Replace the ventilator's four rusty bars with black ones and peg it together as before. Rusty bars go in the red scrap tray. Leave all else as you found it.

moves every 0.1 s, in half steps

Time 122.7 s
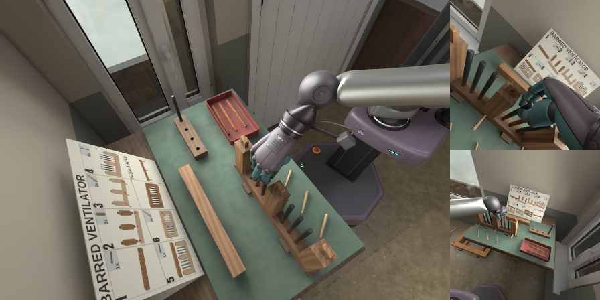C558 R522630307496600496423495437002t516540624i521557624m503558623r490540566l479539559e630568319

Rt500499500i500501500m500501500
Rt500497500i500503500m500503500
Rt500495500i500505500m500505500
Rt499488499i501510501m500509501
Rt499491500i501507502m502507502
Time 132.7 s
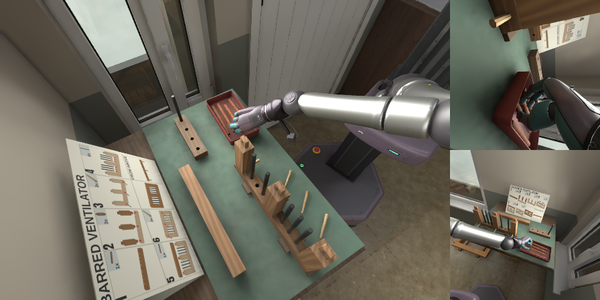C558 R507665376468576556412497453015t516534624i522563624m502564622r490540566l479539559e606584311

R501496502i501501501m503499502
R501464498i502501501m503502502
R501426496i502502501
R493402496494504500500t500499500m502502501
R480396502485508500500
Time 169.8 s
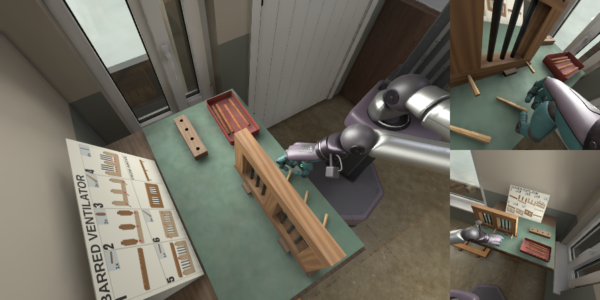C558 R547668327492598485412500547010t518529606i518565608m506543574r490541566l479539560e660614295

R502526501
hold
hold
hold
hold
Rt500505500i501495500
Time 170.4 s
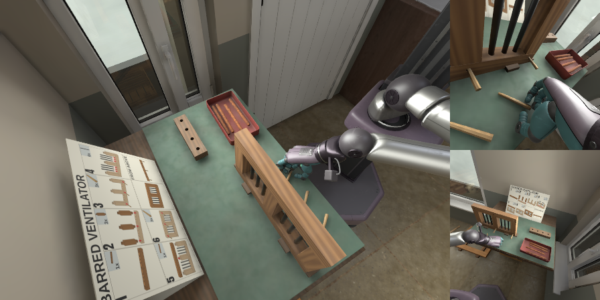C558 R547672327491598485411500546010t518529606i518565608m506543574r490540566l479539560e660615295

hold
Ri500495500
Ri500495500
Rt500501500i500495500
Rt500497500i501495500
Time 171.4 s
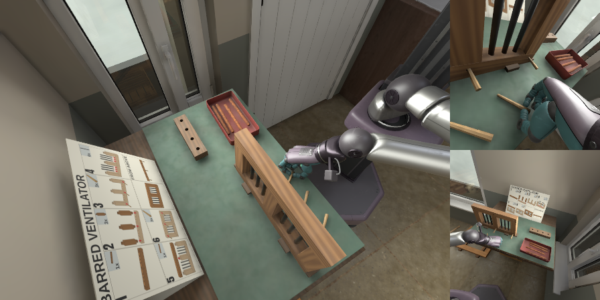C558 R547671327491598485411500546000t518534606i519554608m506544574r490540565l479539559e660615295

Rt500501499i500499499
Rt501503498i501497497m500500497r500500497l500501498
hold
R499494502t500504499i501495498m500500497r500500497l501500497
R499488502m500500497r500500497l501501498
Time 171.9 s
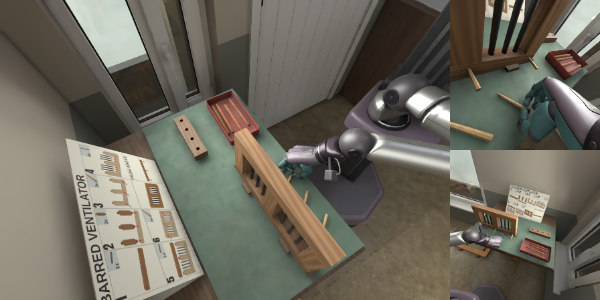C558 R547671327491598485411500546000t518535606i519554608m506544571r490540562l479540556e660615295

R499480502m500500497l501501498
R501476502m500500497r500500497l500500498e502496501
R501478502m500500497l500500498e502498501
hold
Rm500500497r500501498l500501498
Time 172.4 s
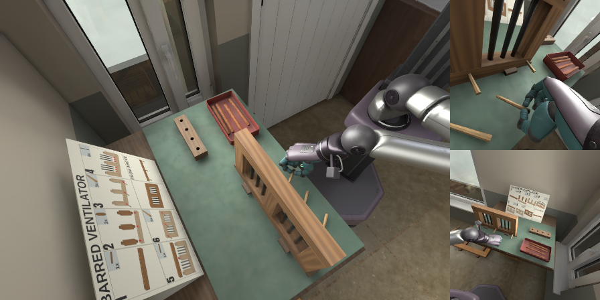C558 R547668327492598485411500546000t518534606i519553608m506544566r490540559l478541553e660614295

hold
hold
R490472515504510505500r500501499
R481446528508522512500
R474424539511532517500e493544490
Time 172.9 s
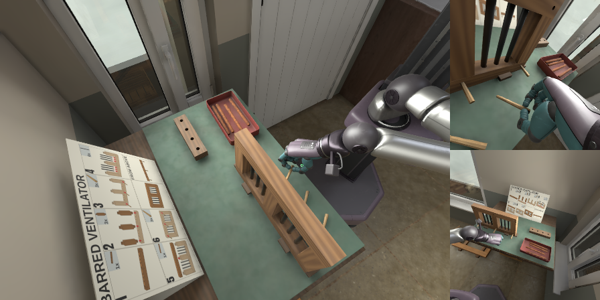C558 R545662330487598488415495553000t518534606i519553608m506544564r490542557l478541552e660615295

R473418541512536519500e485558486
R471416542513538521500
R471418542512538519500
R471418542514536519500
R471418542514536519500
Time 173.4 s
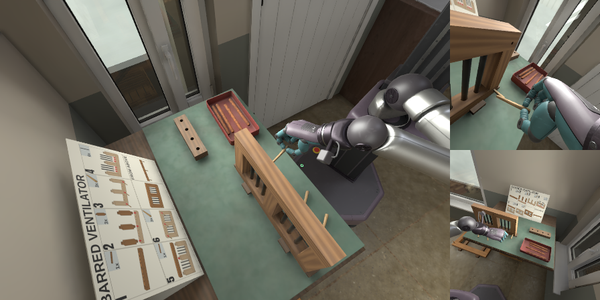C558 R538645338472596503434478572000t518535606i519553608m506544564r490542557l478541552e655625292

R470418540514536521500e443544490
R466418535512536519500
R458414521509528516500
R452414506505518511500
R463436501504510505500
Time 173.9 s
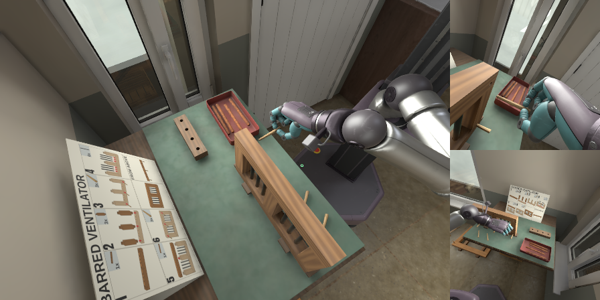C558 R530627343463591516453466581000t517535606i519553608m506544564r490542557l478541552e642629290

R479464500
hold
hold
hold
hold
R490504501500504500500e487510500
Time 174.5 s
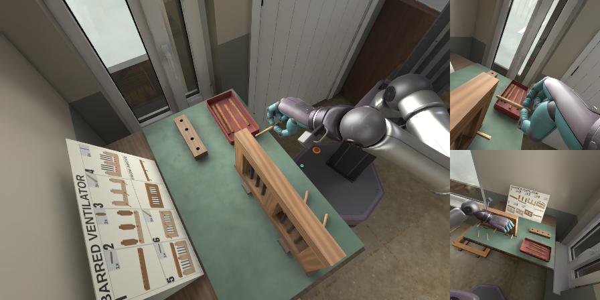C558 R528625343463591517454466582000t517535606i519553608m506544564r490542557l478541552e638627290

R482506497501506498500e473514500
R480506495501506498500
R484502496
R488500495
R491500497
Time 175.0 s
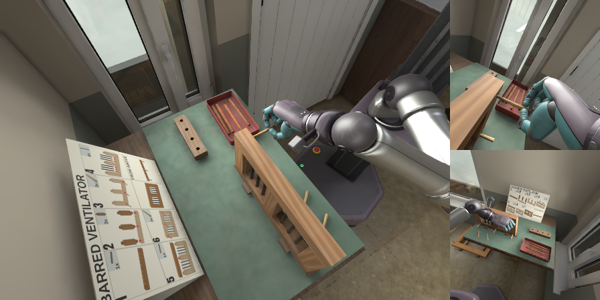C558 R525625342464591519456465583000t517535606i519553608m506544564r490542557l478541552e634629290

hold
R496500501
hold
R499498502t501503499i501495496
hold
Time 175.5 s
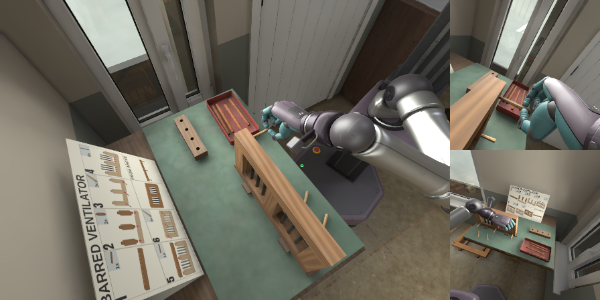C558 R524625341464591519456465583000t518534607i519553608m506544564r490542557l478541552e633629290

hold
R491500498
R484500494
R478500490
R476500490
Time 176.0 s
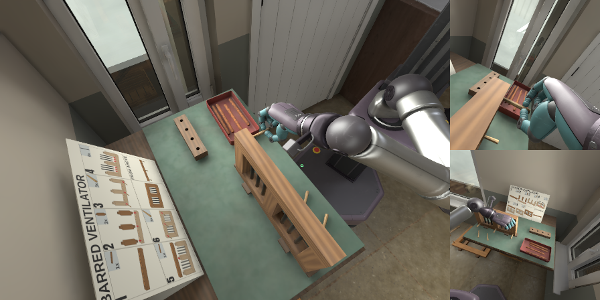C558 R521626340464591519456465583000t518534607i519553608m506544564r490542557l478541552e632628290

R476500490
R476500490
hold
hold
hold
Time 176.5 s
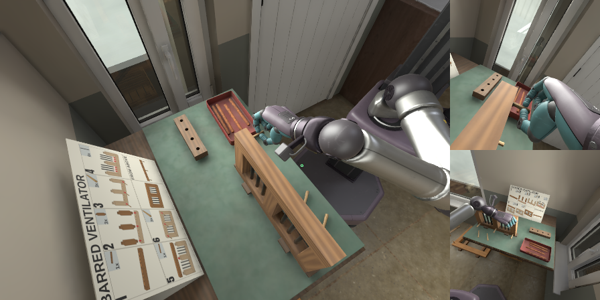C558 R518626338464591519456465583000t518534607i519553608m506544564r490542557l478541552e629628291

hold
R499498502t500502499i500498498
R499496502t501500500i500499500
Rt500498500i500502500
Rt500495501i500504500
Rt499493499i499511499m500500502r500500502l500500502
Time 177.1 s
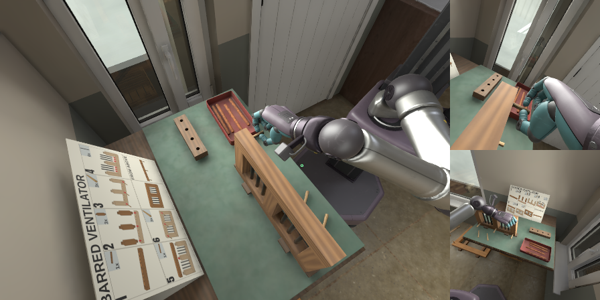C558 R518625338464591519456465583004t518531607i519556608m506544564r490542557l478541552e628627291

Rt500495501m500499506l501498503
Rt500499500m500500506r500499506l501497503
Rm500500506r500500504l500498503
R515500510m500500504r500500504l500499503
R545498524m500500503r500500502e530510497
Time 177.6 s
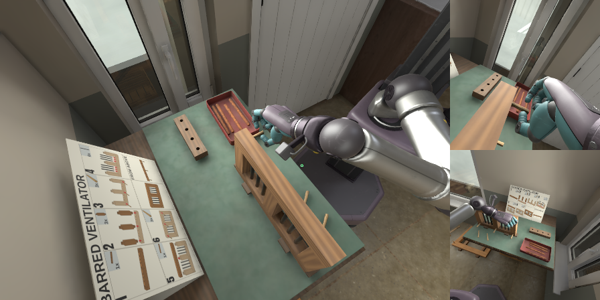C558 R519625339464591519456466583011t518529607i518565607m506544573r490541563l479538557e629627291

R568508524497496497500r500500502l501500502e557508496
R577526507496486493500m500500501
R573546480492476488500r500499501l500500501
R565564458489468484500r500499501l500501501
R561574445489464483500
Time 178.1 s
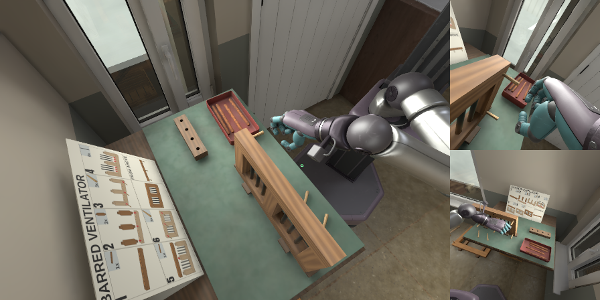C558 R534633336468594510443473577011t518529607i518565607m506543574r490540565l479539559e645627290

R557578437489462483500e590490515
R556580436489462483500e587490518
R556578436487462483500e579490520
R556578436487462483500
R556578436487462483500
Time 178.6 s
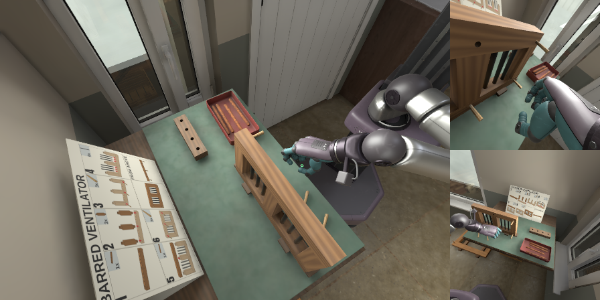C558 R546650321480598494421487560010t518529607i518565607m506543574r490540566l479539559e663625294

R556580436488462481500
R556580436488464481500e555476523
R547566447489470484500e541482519
R528540469
R513516488
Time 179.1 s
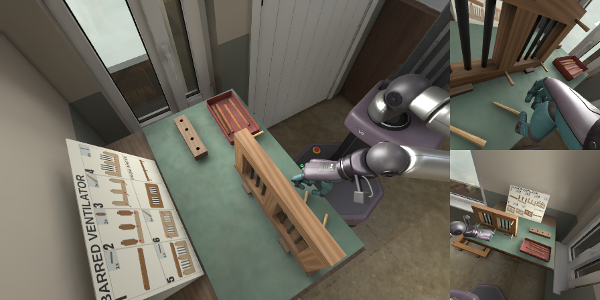C558 R556664309492599485409499542010t518529607i518565607m506543574r490540566l479539559e673621298

hold
R501500502500498500500
hold
hold
hold
R499516502500498500500
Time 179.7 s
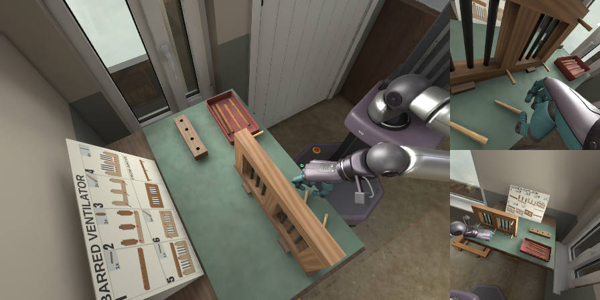C558 R556664309493599484409500541010t518529607i518565607m506543574r490540566l479539559e674620299

R501532502500494500500
R501540504
R501538504
hold
R499512502
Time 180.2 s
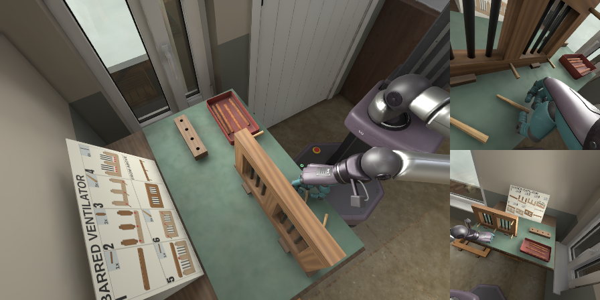C558 R556671309493599485408500539010t518529607i518565607m506543574r490540566l479539559e674622299

hold
hold
hold
Rt499505500i500496501
hold
Ri500495500
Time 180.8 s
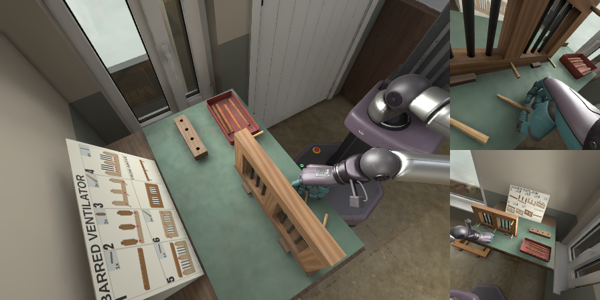C558 R556671309493599484408500539006t517532607i518562608m506543574r490540566l479539559e674622298

Rt500502500i500495500
Ri501495500
Rt501502500i501495500
Rt501503500i501495500
Rt500503500i500495500
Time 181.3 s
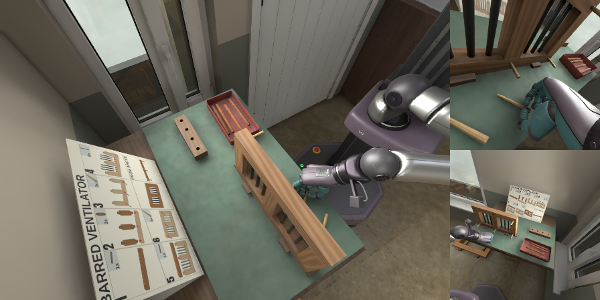C558 R556671309493599484408500539000t518535607i519555608m506543574r490540566l479539559e674622298

Rt500499499i500499499
Rt500502497i500497497m500500498r500500499l500500499
R501498502i501497497m500500497r500500497l500500497
R501492502t501504498i501496498m500500497e500504500
R501484502t500504499m500500497r500500497
